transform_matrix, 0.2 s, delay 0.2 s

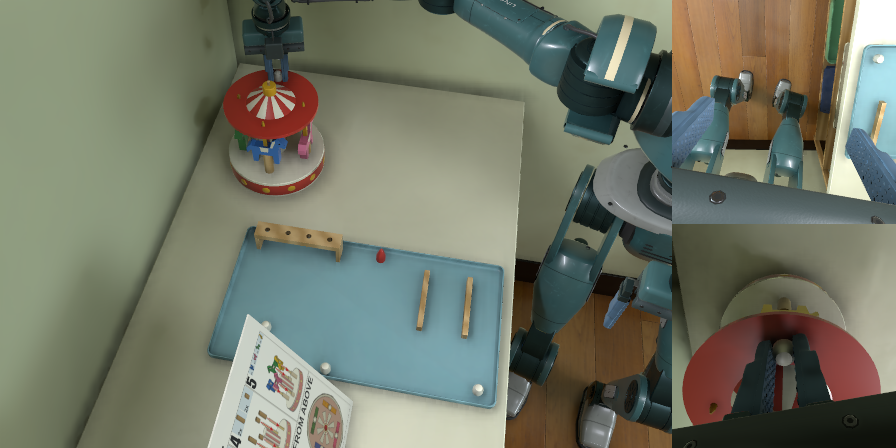R 9 -789 964, -1 0 -100, -48 88 1, 16. L 349 -47 1061, 0 0 -100, 0 -100 0, 110. Base. Camera 877 -272 1870, -53 -24 -82, -40 91 -1
right matrix: -0.877 -0.481 -0.013 0.009 -0.481 0.877 0.000 -0.789 0.012 0.006 -1.000 0.964; gripper: 0.016
left matrix: 1.000 0.000 0.000 0.349 0.000 -1.000 0.000 -0.047 0.000 0.000 -1.000 1.061; gripper: 0.110
base: 0.000 0.000 0.000

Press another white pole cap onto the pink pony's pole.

right matrix: -0.876 -0.481 -0.014 0.009 -0.481 0.877 -0.001 -0.788 0.013 0.006 -1.000 0.964; gripper: 0.032
left matrix: 1.000 0.000 0.000 0.349 0.000 -1.000 0.000 -0.047 0.000 0.000 -1.000 1.060
